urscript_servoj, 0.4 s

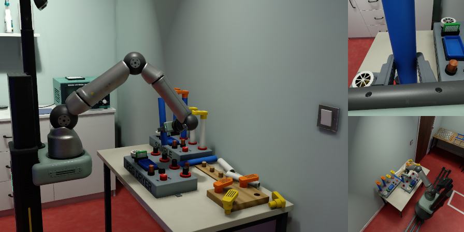R joints 11 47 -10 96 61 93 32, 532 35 197, -14 92 -35, 99 14 -4, 33. Torso joints 518. Base. Camera -244 -1531 662, 46 86 -22, 88 -47 2
servoj([0.1904, 0.8262, -0.1723, 1.6744, 1.0688, 1.6269, 0.5587])
rq_move(179)
set_torso([0.518])
set_base([0.000, 0.000, 0.0000])

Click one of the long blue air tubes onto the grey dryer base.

servoj([0.2327, 0.8435, -0.1002, 1.7913, 1.1284, 1.6891, 0.4332])
rq_move(205)
